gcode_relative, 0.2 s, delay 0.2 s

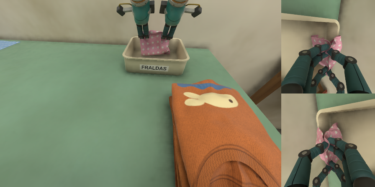R 692 -40 109, 62 6 -78, -78 2 -62, 0, tips 0 -8 145, 12 6 146, -12 4 147. L 690 51 110, 62 -7 -78, 78 2 62, 0, tips 0 5 144, 12 -6 145, -12 -5 147. Base. Head 7 46. Camera 188 10 242, 69 8 -72, 12 -99 0

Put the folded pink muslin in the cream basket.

T1 G91 G1 X0.2 Y0.5 Z-0.3
T2 G91 G1 X0.0 Y0.0 Z0.0 A0.0 B0.0 C0.0 S0.3
